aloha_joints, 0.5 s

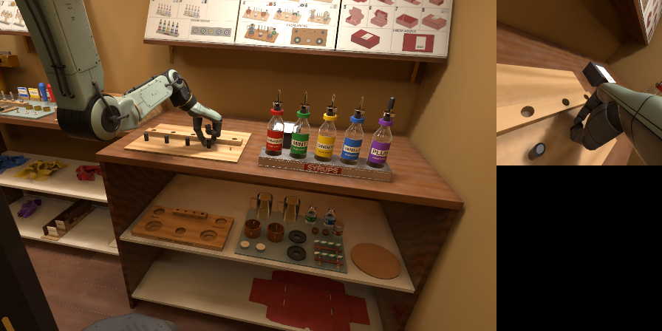R joints -29 2 97 -31 -73 53, 554 162 37, 5 -2 -100, 93 -36 5, 2, tips 19 40 149, 22 69 151, 8 52 79, -13 49 71. Torso joints 787. Base. Camera -76 -617 439, 66 60 -45, 69 -72 4
[-0.511, 0.028, 1.693, -0.540, -1.275, 0.921, 0.02, 0.019, 0.040, 0.149, 0.022, 0.069, 0.151, 0.008, 0.052, 0.079, -0.013, 0.049, 0.071, 0.787, 0.000, 0.000, 0.000]

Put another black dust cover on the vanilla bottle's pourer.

[-0.470, 0.047, 1.799, -0.506, -1.364, 0.820, 0.01, 0.021, 0.050, 0.146, 0.023, 0.058, 0.147, 0.008, 0.054, 0.076, -0.013, 0.051, 0.067, 0.787, 0.000, 0.000, 0.000]
